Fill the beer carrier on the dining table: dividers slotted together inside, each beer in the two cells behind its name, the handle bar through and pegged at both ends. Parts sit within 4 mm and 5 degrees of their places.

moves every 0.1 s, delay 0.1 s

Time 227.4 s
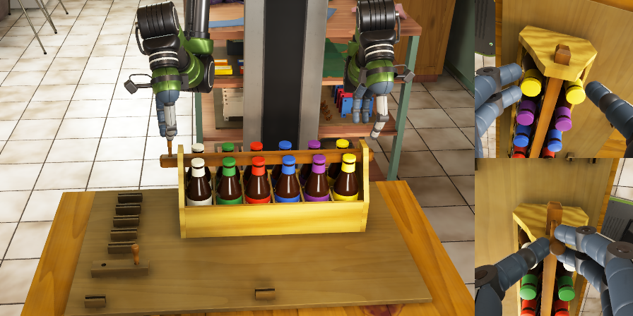C531 R465649531499600504477496597003t500489644i512509646m488509646e473648611 L574649540491600499519500402059t500539645i512462647m488462647e587653619

R500512502
R500511502
hold
hold
hold
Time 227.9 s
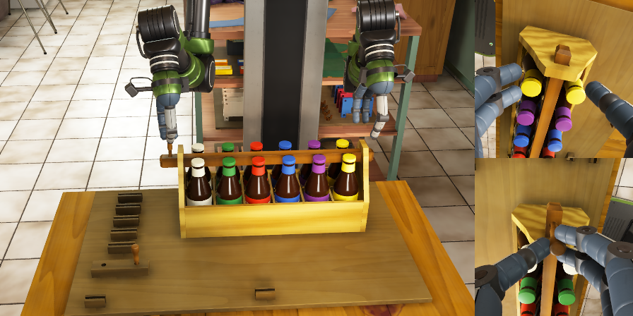C531 R465651531499600503477496597002t500490643i512509645m488509646e474648612 L574649540491600499519500402059t500539645i512462647m488462647e587653619

hold
R500505502t500510496i500492497m500491496
Rt500499500i500502500m500502499
Rt500487502i500513501m500513500
Rt500483502i500515501m500517501
R499504503498501500500t500484502i500516501m500517501
R498504504495503500500t500492500i500509500m500509500
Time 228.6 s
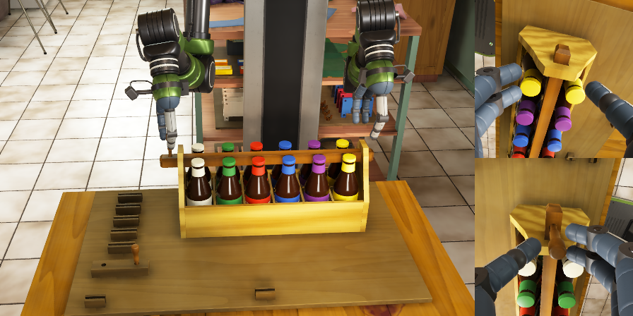C531 R465653531499600504477496597028t500477645i512521646m488521647e474649613 L574649539491600499519500402059t500539645i512462647m488462647e587653619

R497512504495505501500i500504500
R496521502497507502500
R496530501499506502500
R498534500500504502500
R499534500
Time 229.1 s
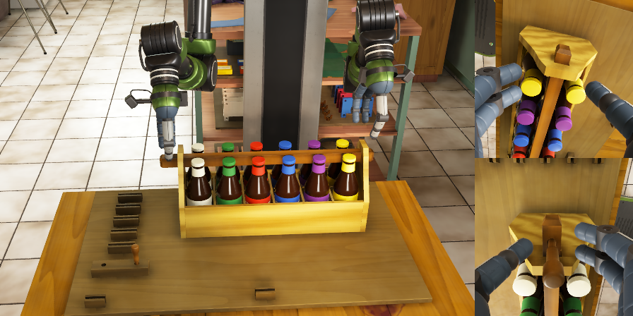C531 R463661531498600500485500599039t500472645i512527646m488527646e475651620 L574649540491600499519500402059t500539645i512462647m488462647e587653619

R500530501
R500519502
hold
hold
hold
